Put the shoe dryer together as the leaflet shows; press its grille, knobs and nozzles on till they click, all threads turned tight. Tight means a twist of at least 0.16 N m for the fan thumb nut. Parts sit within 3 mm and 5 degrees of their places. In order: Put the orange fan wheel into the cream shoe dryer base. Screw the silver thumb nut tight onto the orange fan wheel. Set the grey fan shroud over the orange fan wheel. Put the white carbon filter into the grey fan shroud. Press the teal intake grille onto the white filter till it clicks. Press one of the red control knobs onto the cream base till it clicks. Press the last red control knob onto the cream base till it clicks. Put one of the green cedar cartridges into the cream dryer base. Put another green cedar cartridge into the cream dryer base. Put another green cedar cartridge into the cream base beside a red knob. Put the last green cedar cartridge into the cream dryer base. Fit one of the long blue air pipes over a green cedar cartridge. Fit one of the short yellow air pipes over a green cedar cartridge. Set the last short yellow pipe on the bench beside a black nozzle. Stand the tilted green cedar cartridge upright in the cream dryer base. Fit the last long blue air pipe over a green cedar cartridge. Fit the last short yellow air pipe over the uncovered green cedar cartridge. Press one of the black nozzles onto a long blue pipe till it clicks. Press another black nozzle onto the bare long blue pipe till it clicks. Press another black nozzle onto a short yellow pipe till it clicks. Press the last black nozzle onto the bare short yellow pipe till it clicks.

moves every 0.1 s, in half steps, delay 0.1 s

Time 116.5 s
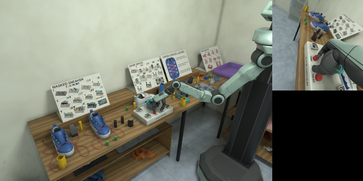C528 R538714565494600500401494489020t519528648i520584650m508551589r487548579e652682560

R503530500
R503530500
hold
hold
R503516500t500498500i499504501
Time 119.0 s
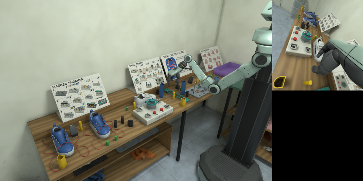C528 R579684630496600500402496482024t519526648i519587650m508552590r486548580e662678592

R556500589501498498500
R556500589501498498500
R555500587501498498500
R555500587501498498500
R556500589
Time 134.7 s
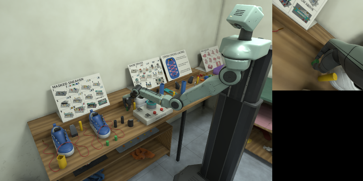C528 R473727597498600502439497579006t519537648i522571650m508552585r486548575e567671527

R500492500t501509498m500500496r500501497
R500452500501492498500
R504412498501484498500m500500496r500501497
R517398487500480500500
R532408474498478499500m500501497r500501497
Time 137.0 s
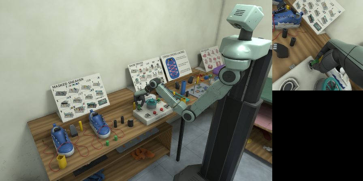C528 R499708576497600501414497551007t519536649i521570650m508554576r486552567e590689516

R497506500
R500508500
R501512498
R501512498
R500510500
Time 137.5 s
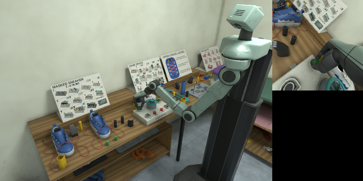C528 R499712576498600501414498551007t519536649i521570650m508554576r486552567e590690515

hold
R500502500
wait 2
R500500500t501505499i501495499
Rt500499500i500499500
R500498500i500501500
Rt500499500
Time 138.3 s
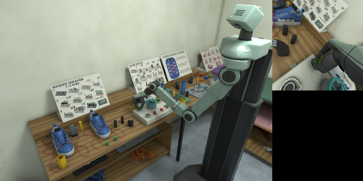C528 R499713576498600501414498551008t519536649i521571651m508554576r486552567e591690515

Ri500501500
Rt500499500i500501500
R500494500t500495500i499505500m500500501r500500501
R500486497t500492500i498511499m500501504r500498505
R489464482500496500500t500490500i498513499m500498508r500499506
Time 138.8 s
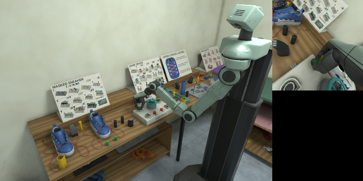C528 R499713576498600501414498551012t519533649i521573651m508554576r486552568e591690515

R475446459500494500500t501494500m499498509r500499506
R459458435501492498500t501498500m499498507r500499506
R446484418501490498500m500500503r500498505
R439496411500488500500t500501500m500500503r500498504
R440500409500488500500t500501500
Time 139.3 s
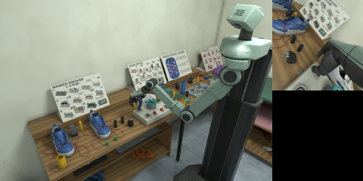C528 R490704563498600501411498545025t520525649i519587650m508552586r486549577e585688513

R444500411500488500500m500500503r500500502
R442500410499488502500r500500501
R442500410499488502500
R442502410500488500500
R442502410499490502500
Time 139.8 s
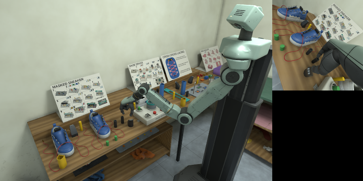C528 R474704538498600501406498535025t520526649i519587650m508552589r486548580e577686504

R442502410499490502500
R442502410500488500500
R442502410500488500500
R442502410499488502500
R442504410499488502500
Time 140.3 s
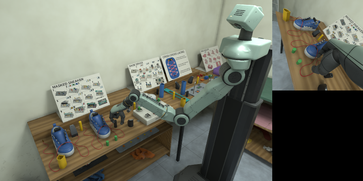C528 R457705512499600501403499524025t520526649i519587650m508552589r486548580e567681496

R444512414499488502500
R448522419500490503500
R464536444500492503500
R483544473499494502500
R494538491
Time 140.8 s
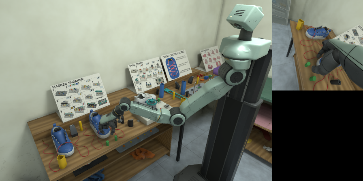C528 R443710490499600501401498514025t520526649i519587650m508552589r486548580e558674488

R499524502
R500512503
R502506501
hold
hold
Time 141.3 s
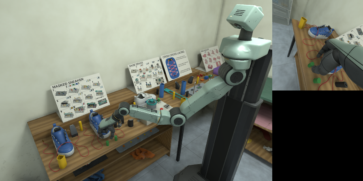C528 R442716489498600500401498513025t520526649i519587650m508552589r486548580e558674488

hold
hold
R500522500t500502500i500499500
R499546502t500505500i501496500
R500548503t500505500
R500536503500498503500t499505500i500496500
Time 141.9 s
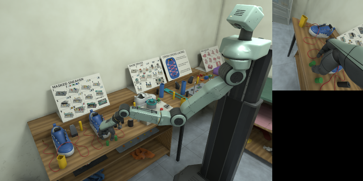C528 R442721489498600500401498513022t520528649i520586650m508552589r486548580e559675488

R500524500t500504500i500496500
R501512498t500504500i500496500
R501504498t500504500i500496500
Rt500504500i500496500
Rt500504500i501496500
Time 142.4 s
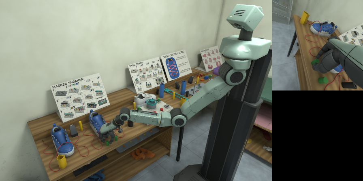C528 R442727490497600501401497512012t520534649i520580650m508552589r486548580e560676488

Rt500504500i501496500
Rt500504500i501496500
Rt500505500i500496500
Rt500502499i500499499
Rt500505498i500495498m500500498r500500498
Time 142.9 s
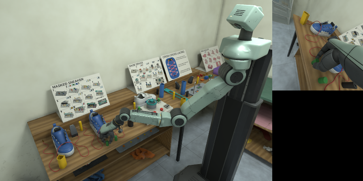C528 R442727490497600501401497512006t520539649i521575650m508552589r486548580e560676488

Rt501508497i501492497m500499496r500500496
Ri501492498
R502496501m500500496r500500496
R505470504m500500496r500500497
R512442511m500500496r500500497
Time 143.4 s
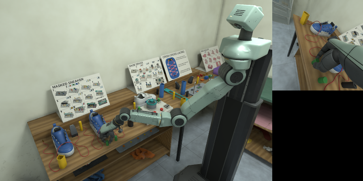C528 R442726490497600501401497512004t520540648i521575650m508552585r486548575e560676488

R535434530m500500496r500501497
R558442550
R569452561t500507498m500500496r500501497
R573462566
R576468568500502497500m500501497r500501497
